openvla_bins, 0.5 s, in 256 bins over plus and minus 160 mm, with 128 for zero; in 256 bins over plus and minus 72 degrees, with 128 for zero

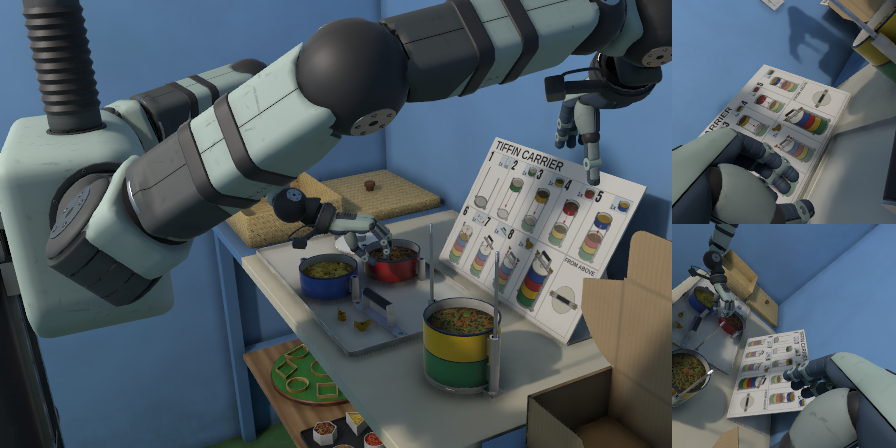R 282 -77 792, 6 86 51, -4 -51 86, 81, tips 13 -10 103, 18 89 104, 3 90 105, -11 90 102. L 84 65 1343, 54 80 26, -83 46 31, 17, tips 13 -24 104, 17 -54 105, 3 -54 106, -11 -54 102. Base. Camera 654, -6 -93 -36

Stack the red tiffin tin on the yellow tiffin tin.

128 128 128 128 128 128 255 128 128 128 128 128 128 128 128 128 128 128 128 110 108 208 127 128 128 54 128 128 128 128 128 128 128 128 128 128 128 128 128 128 128
